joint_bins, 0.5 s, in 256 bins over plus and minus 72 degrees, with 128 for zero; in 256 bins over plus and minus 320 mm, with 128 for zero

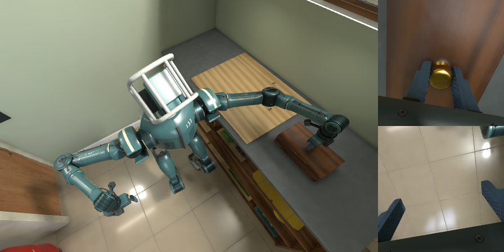R joints 96 111 -90 139 -88 96 -152, 230 -404 33, -1 -1 -100, 0 100 -1, 110. L joints 90 66 -73 61 81 -104 -6, 485 556 95, 2 1 -100, 1 100 1, 29. Torso joints 267. Base. Camera 517 -95 947, -48 19 -86, 51 86 -10

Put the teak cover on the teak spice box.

128 128 128 128 128 128 128 255 130 128 123 128 130 130 128 35 128 128 128 128
